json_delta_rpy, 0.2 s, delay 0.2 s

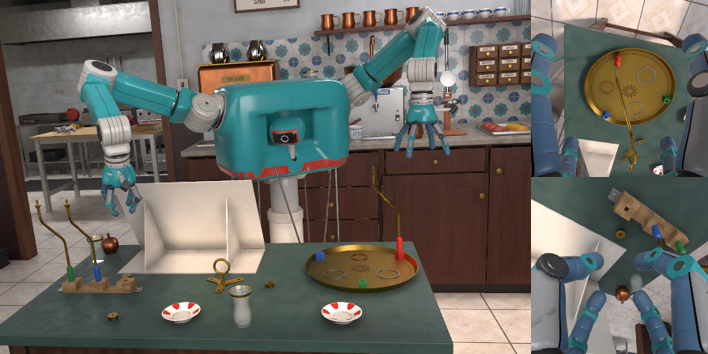R 238 -569 244, -28 0 -96, -65 -73 19, 42, tips 0 -28 123, 27 0 123, 0 28 123, -28 0 123. L 454 216 323, -1 -1 -100, 90 43 -1, 126, tips 0 72 123, 73 0 123, 0 -73 123, -73 0 123. Base. Camera 1544 -692 575, -90 37 -22, 39 92 -7

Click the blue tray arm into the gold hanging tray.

{"right": {"position": {"x": -5.1, "y": -3.2, "z": -12.4}, "rotation": {"roll": -0.3, "pitch": 0.9, "yaw": 8.3}}}
